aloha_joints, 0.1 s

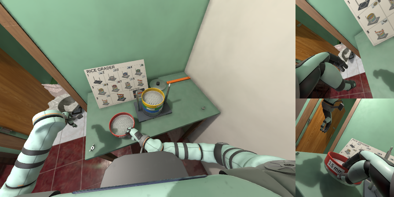R joints 20 26 -76 108 -34 -42 104, 293 91 77, 26 59 -77, 74 39 55, 1, tips 13 31 104, 18 45 105, 3 43 104. L joints -3 38 0 133 53 -123 97, 354 370 166, 0 0 -100, -79 -61 0, 36, tips 13 -15 105, 17 -63 105, 4 -64 105. Torso joints 328. Base. Head -5 49. Camera 93 -6 671, 61 -6 -79, -9 -100 1
[-0.048, 0.656, -0.001, 2.327, 0.921, -2.144, 1.686, 0.45, 0.013, -0.015, 0.105, 0.017, -0.063, 0.105, 0.004, -0.064, 0.105, 0.352, 0.447, -1.332, 1.887, -0.597, -0.729, 1.815, 0.01, 0.013, 0.031, 0.104, 0.018, 0.045, 0.105, 0.003, 0.043, 0.104, 0.328, 0.000, 0.000, 0.000, -0.095, 0.864]

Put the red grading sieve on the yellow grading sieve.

[-0.048, 0.656, -0.001, 2.327, 0.921, -2.144, 1.686, 0.44, 0.013, -0.015, 0.104, 0.017, -0.063, 0.105, 0.004, -0.064, 0.105, 0.348, 0.448, -1.331, 1.888, -0.608, -0.725, 1.820, 0.00, 0.015, 0.045, 0.100, 0.017, 0.035, 0.101, 0.004, 0.041, 0.103, 0.328, 0.000, 0.000, 0.000, -0.094, 0.864]
